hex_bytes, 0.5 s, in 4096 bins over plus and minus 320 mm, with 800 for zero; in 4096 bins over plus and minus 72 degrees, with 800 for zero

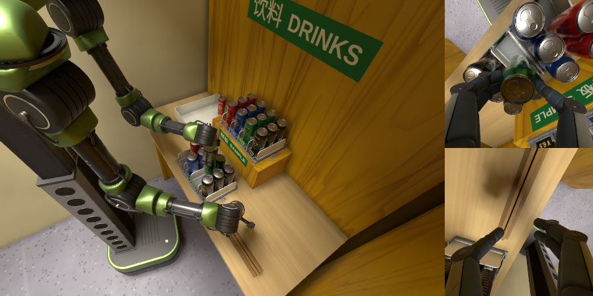R 92 880 322, 0 100 -1, -48 -1 -88, 49, tips 0 -33 145, 12 32 146, -12 33 146. L -6 813 616, 0 100 0, 25 0 97, 49, tips 0 32 145, 12 -33 147, -12 -33 146. Base. Camera 1010, 5 77 64, 100 -6 0

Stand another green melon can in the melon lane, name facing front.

8008008008008008009BC8008008008008008008008008008027FD8668008007E3BB6800800800800800800800800800800800800
